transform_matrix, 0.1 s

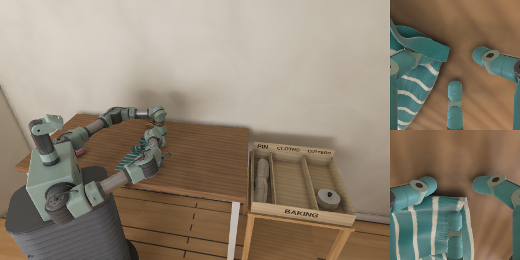R 495 104 867, -6 4 -100, -90 -43 3, 46, tips 0 -31 146, 27 15 146, -27 16 147. L 601 329 868, -7 2 -100, 76 65 -4, 46, tips 0 31 147, 27 -16 146, -26 -15 146. Base. Camera 272 -1027 1880, 33 76 -55, 91 -41 -2
right matrix: 0.424 -0.904 -0.056 0.495 -0.904 -0.426 0.038 0.104 -0.058 0.034 -0.998 0.867; gripper: 0.046; thumb: 0.000 -0.031 0.146; index: 0.027 0.015 0.146; middle: -0.027 0.016 0.147
left matrix: -0.647 0.760 -0.066 0.601 0.760 0.649 0.020 0.329 0.058 -0.037 -0.998 0.868; gripper: 0.046; thumb: 0.000 0.031 0.147; index: 0.027 -0.016 0.146; middle: -0.026 -0.015 0.146
base: 0.000 0.000 0.000

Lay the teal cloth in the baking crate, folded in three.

right matrix: 0.424 -0.904 -0.056 0.496 -0.904 -0.426 0.038 0.106 -0.058 0.034 -0.998 0.872
left matrix: -0.647 0.760 -0.066 0.601 0.761 0.649 0.020 0.329 0.058 -0.037 -0.998 0.868; index: 0.027 -0.015 0.147; middle: -0.027 -0.015 0.146
